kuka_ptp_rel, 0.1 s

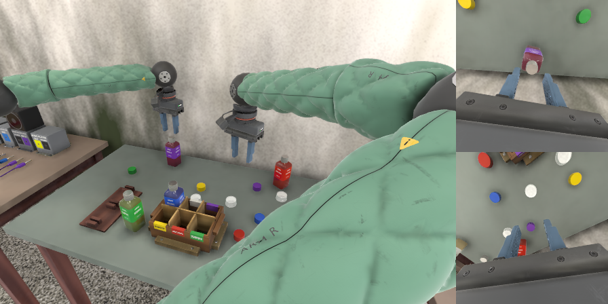R joints -42 134 45 103 119 -77 60, 759 -315 173, 0 0 -100, 33 94 0, 43. L joints 105 22 -95 79 -77 93 -132, 881 5 163, 0 0 -100, 16 99 0, 42. Torso joints 458. Camera 135 -451 556, 83 24 -50, 29 -96 2

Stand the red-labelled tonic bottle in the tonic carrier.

R: PTP_REL {A1 -0.66, A2 0.17, A3 -0.53, A4 -2.70, A5 0.22, A6 -0.38, A7 -0.55}
